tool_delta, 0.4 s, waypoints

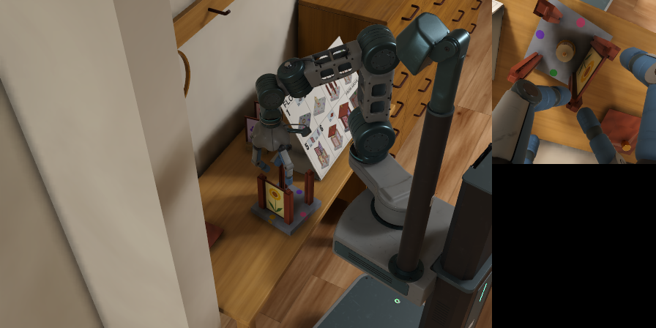R 8 1215 1241, 0 100 0, -83 0 -55, 17, tips 0 -18 158, 79 0 157, 0 18 158, -79 0 157. Base. Camera 2224, -4 70 72, 100 6 0

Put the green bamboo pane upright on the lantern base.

R427474476500500555499t500500499i500500500m500501500r499500500 B500500500
